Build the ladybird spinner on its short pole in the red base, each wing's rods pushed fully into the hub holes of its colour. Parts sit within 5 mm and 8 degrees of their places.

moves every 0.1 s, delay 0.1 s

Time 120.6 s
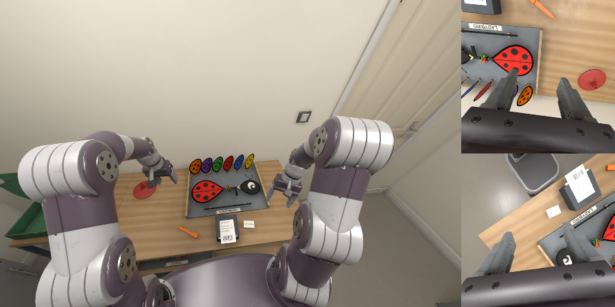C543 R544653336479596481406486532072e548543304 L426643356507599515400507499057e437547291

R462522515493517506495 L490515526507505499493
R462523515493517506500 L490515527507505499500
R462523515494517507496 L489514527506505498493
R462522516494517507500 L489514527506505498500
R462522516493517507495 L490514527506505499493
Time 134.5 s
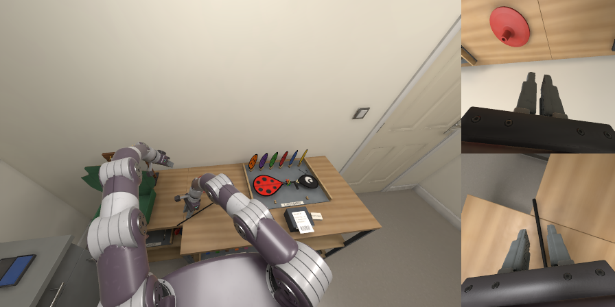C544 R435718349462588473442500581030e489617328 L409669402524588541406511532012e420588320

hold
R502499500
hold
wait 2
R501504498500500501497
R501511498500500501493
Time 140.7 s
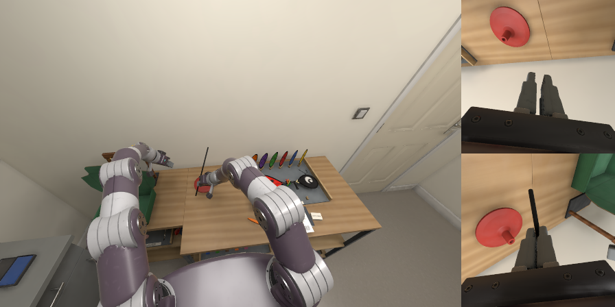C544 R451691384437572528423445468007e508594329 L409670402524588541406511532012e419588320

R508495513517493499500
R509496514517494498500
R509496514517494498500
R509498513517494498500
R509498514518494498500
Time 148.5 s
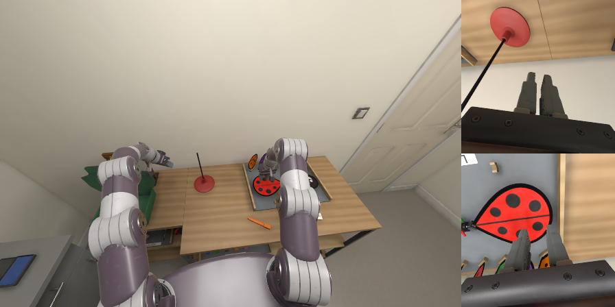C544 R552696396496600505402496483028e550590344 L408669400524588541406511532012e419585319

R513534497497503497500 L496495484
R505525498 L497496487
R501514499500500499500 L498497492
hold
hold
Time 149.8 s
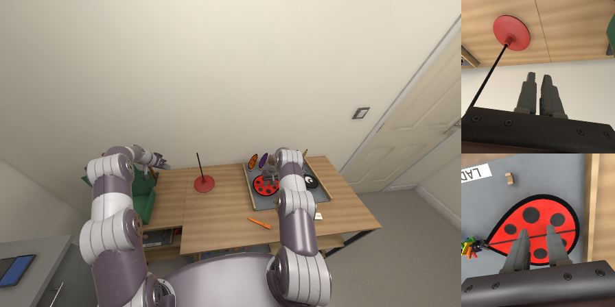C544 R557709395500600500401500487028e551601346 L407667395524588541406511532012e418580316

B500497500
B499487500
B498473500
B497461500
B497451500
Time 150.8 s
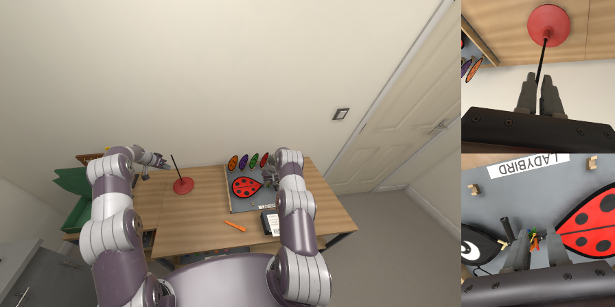C544 R557709395499600500401499487028e550601346 L407667395524588541406511532012e417580316

B497463500
B498475500
B500488500
hold
hold
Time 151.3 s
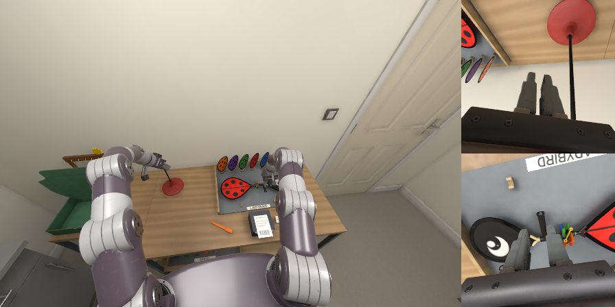C544 R556709395499600500401499487028e549601346 L406667395524588541406511532012e416581316

hold
hold
hold
hold
hold
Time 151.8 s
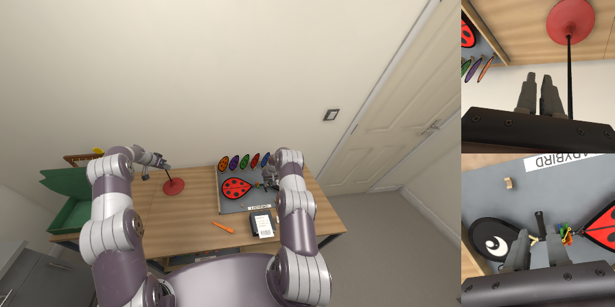C544 R557709395500600500401500487028e551601346 L407667395524588541406511532012e417580316

hold
hold
R500503499
R499509500
R498517500
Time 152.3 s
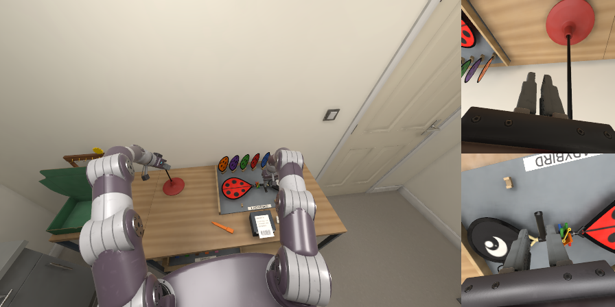C544 R557710395500600500401500487028e551602346 L407667395524588541406511532012e418580316

R498523501
R498524501
R498523501
R498519500
R499515499
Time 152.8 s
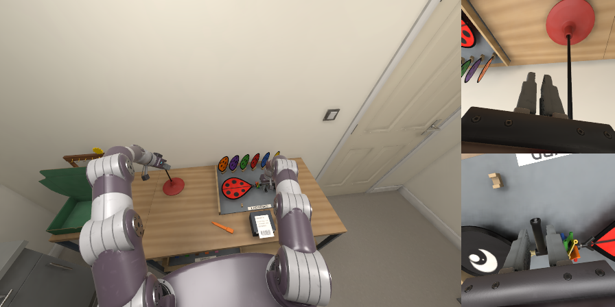C544 R556724396500600500401500487028e550617347 L407667395524588541406511532012e418580316

R500511499
R500509498
R500505498
hold
hold
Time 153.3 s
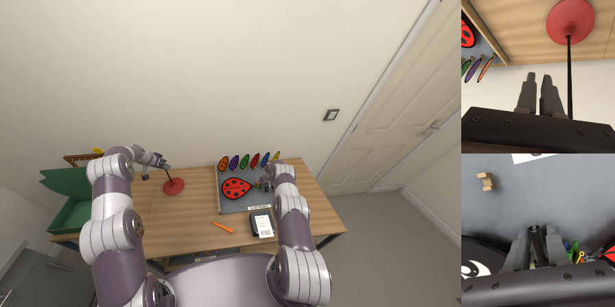C544 R556728396500600500401500487028e550621347 L407667395524588541406511532012e418580316

R500498499500499500472
hold
hold
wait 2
R500495498
R500489498
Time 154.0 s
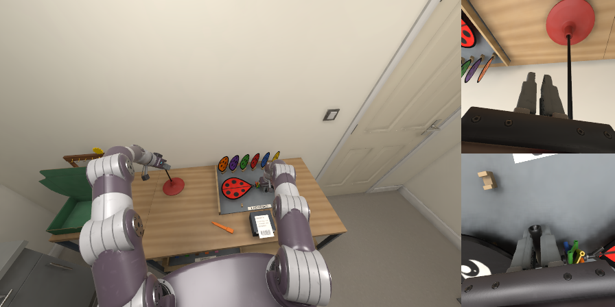C544 R556728396500600500401500486014e550620347 L407667395524588541406511532012e418580316

R500482499
R500478499
R500475499
R500475498
R500476498
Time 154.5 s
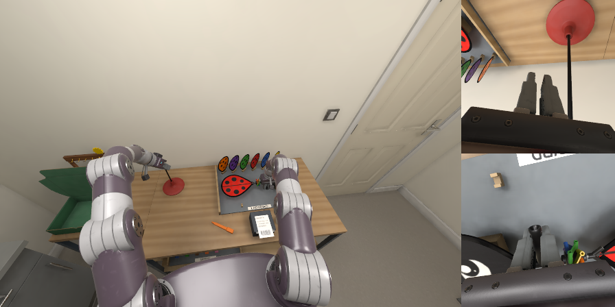C544 R556719396500600500401500486014e550611347 L407667395524588541406511532012e418580316

R500477499
R500481499
R500487498
R500493498
hold
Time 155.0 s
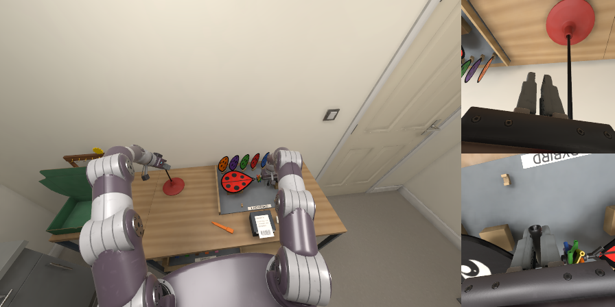C544 R556708396500600500401500486014e550602346 L407667395524588541406511532012e418580316

hold
hold
B500503500
B501513500
B501526500
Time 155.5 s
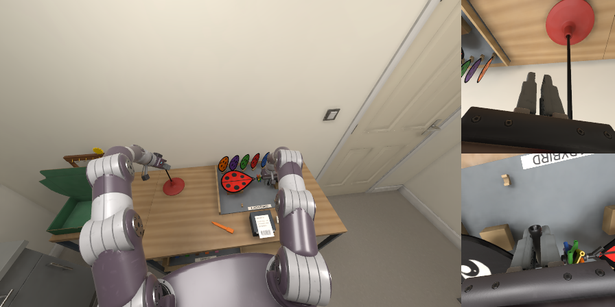C544 R555708396499600500401499486014e548601346 L406667395524588541406510532012e416580316

B502539500
B503549500
B503557500
B503560500
B503561499
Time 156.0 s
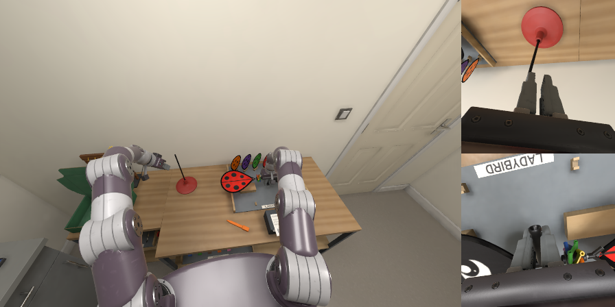C544 R556708396500600500401500486014e550601346 L407667395524588541406511532012e418580316

B503558499
B503552500
B503542501
B502531500
B501518500
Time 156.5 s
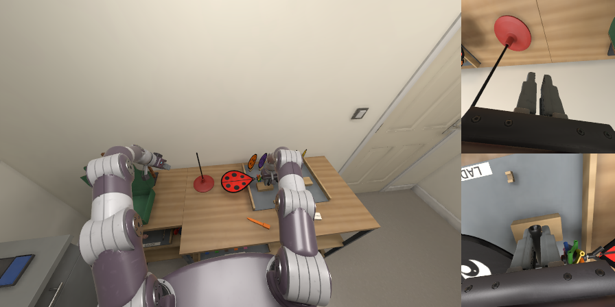C543 R557707396500600500401500486014e554601347 L408668395524588541406511532012e422580317

hold
hold
hold
hold
hold
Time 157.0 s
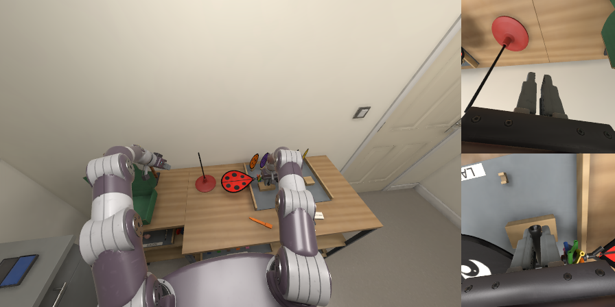C544 R555708396499600500401499486014e549601346 L407667395524588541406511532012e417580316

hold
hold
hold
hold
hold
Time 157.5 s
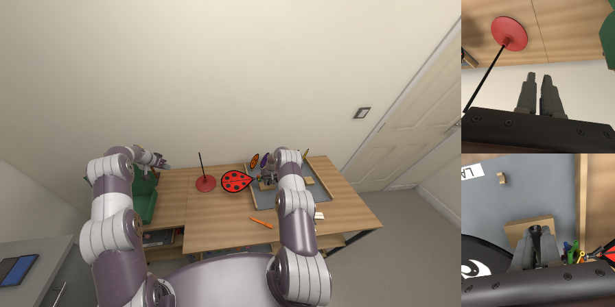C544 R556708396500600500401500486014e550601346 L407667395524588541406511532012e418580316

R500492497 L502500502
R500484495 L505501506
R501472491 L509502512
R502461487 L512503515
R502453485 L510503513
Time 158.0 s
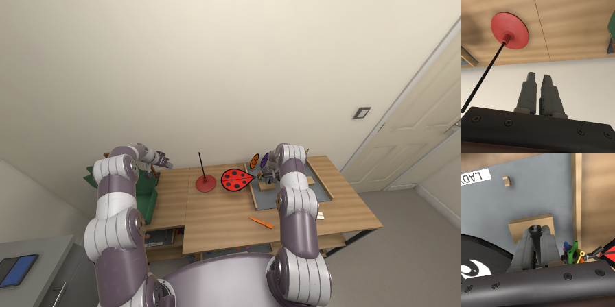C544 R556699394500600500401500486014e550594345 L410668399524588541406511532012e419583318

R501449484 L506501509
R499447485501500500500 L503500503
R495449488504499500500
R486462496509498499500
R477475504515497498500 L500499499
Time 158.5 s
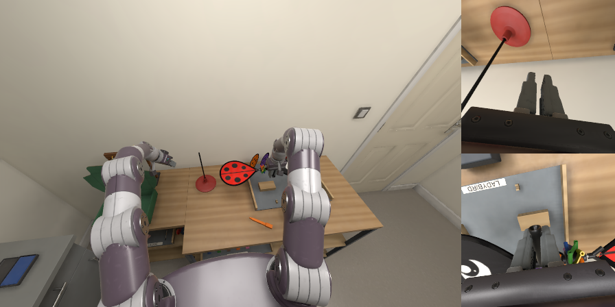C543 R554671388501600508401502485014e548566332 L412669403524588541406511532012e420587321

R473482508518496499500
R472483508518496500500 L500499499
R472483507518496501500
R472484506517495501500
R476486505515496501500
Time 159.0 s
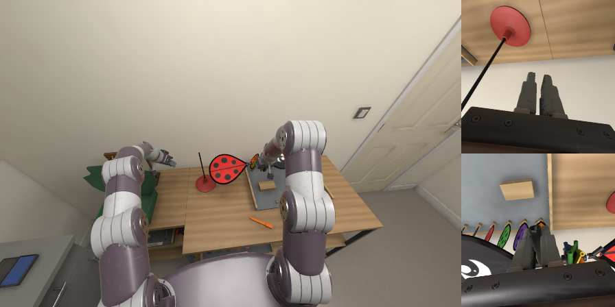C544 R539663392499591541403509479014e540556323 L412669403524588541406511532012e421587321

R480488505513497501500
R479489504512497502500
R474488504513496503500
R470486505516495504500
R467485505517495504500
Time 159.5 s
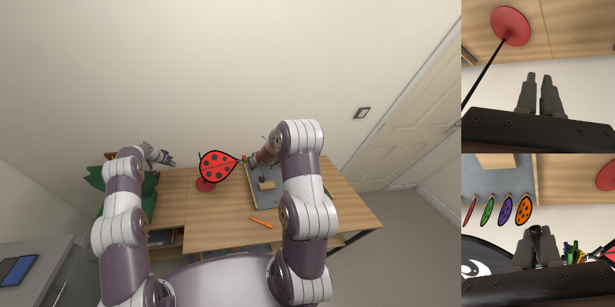C544 R526656395493577563404511475014e535554319 L412669403524588541406511532012e421587321

R466485505517495504500
R466485506517494505500
R466485506518494506500
R466487506517494506500
R466487507517494507500
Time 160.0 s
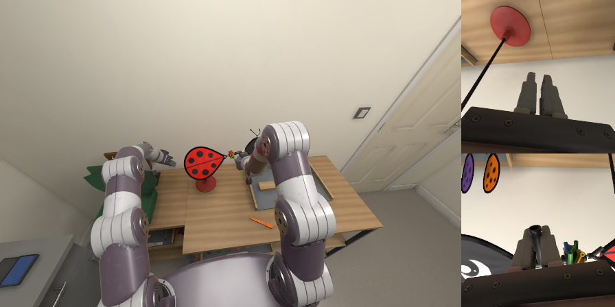C544 R509649399481555581405511470014e529555319 L412669403524588541406511532012e421587321

R465487507517494508500
R465489507516494508500
R465489508515492508500
R466490508514491508500
R469492507513489508500
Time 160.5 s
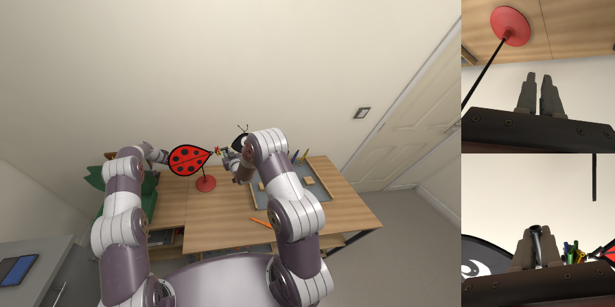C544 R490643403464526590408508461014e521563324 L412669403524588541406511532012e421587321

R471493507511487508500
R471494507509485508500
R470495508508483507500
R468496509505483505500
R466498511503482504500
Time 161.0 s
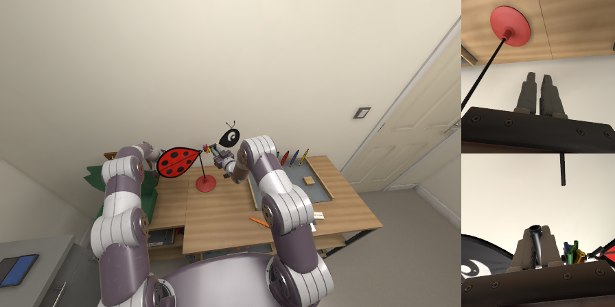C544 R470640408437502578422503437014e518577332 L412669403524588541406511532012e421587321

R464499512501481503500
R464500513499482502500
R469504513498484500500
R476509511498487500500
R487512507499493500500
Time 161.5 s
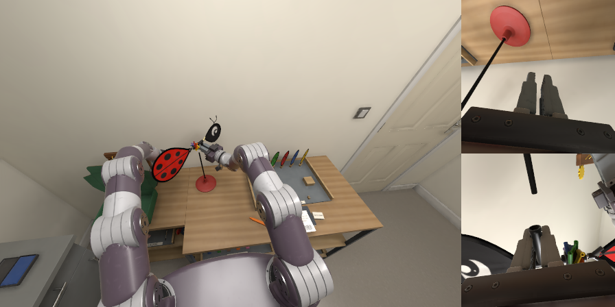C544 R451642414416500554446500416014e516590339 L412669403524588541406511532012e421587320

R496513503
R501509500
R502503499500500500500
hold
hold
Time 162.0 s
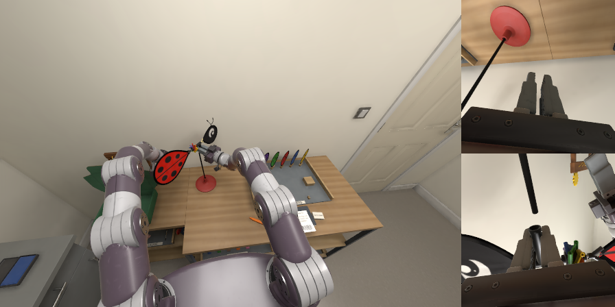C544 R450646415415500552448500415014e515595340 L412669403524588541406511532012e421587321

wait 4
R502499499
hold
hold
hold
R497500499
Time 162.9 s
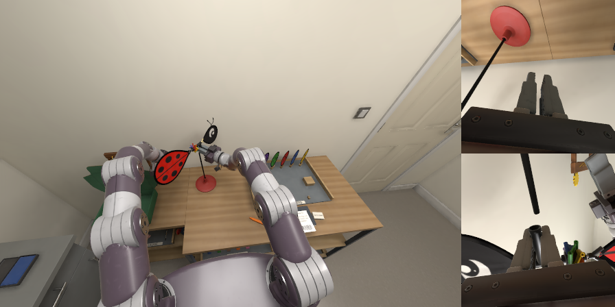C544 R450646416415500552448500415014e516595340 L412669403524588541406511532012e421587321

R494501499
R493501500
R493501500
hold
R500499499
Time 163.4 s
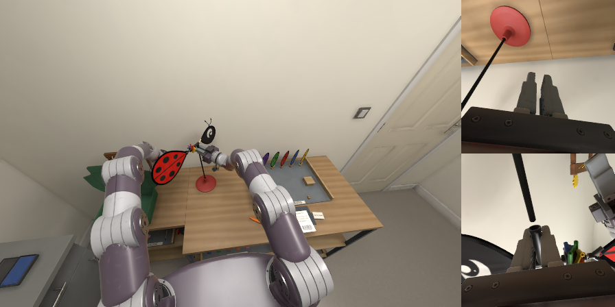C544 R447647416415500552448500415014e514597340 L412669403524588541406511532012e421587320

hold
hold
R501502499
R501505499
R501506499
R501506499
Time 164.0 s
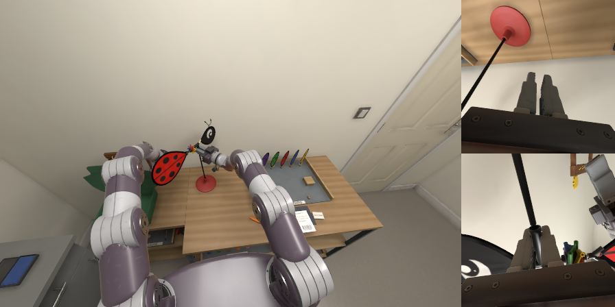C544 R447649416415500552448500415014e514599340 L412669403524588541406511532012e421587321

R501507499
R501508499
R501511499
R501516498
R501517498
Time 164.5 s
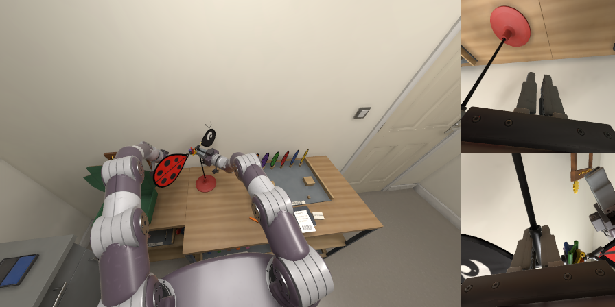C544 R447654416415500552448500415014e513603341 L412669403524588541406511532012e421587321

R501515499
R501511499
R502506499
R501502498
hold
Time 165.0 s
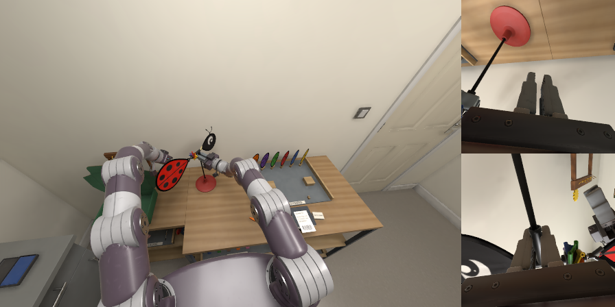C544 R447661416415499552448500415014e513610341 L412669403524588541406511532012e421587320

hold
hold
R501501499500500500522
hold
hold
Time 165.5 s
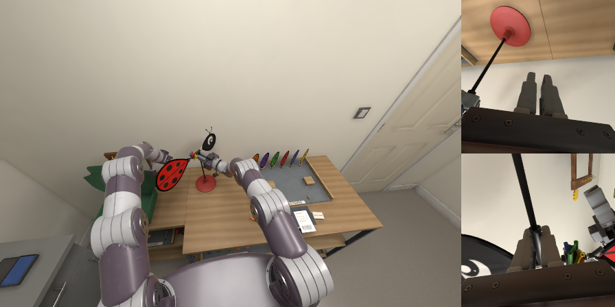C544 R447662416415500552448500415036e513610342 L412669403524588541406511532012e421587321

R501498499
R502498498
R507498495
R514498491
R524498485
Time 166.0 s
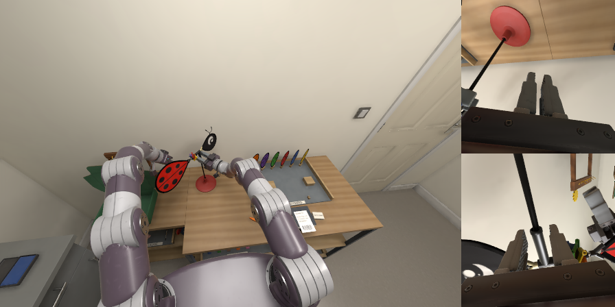C544 R449661414415500553447500415036e514608342 L412669403524588541406511532012e421587320

R533499480499501500500
R540499479498506501500
R545499480497512503500
R549498481497515504500
R553498482497516504500
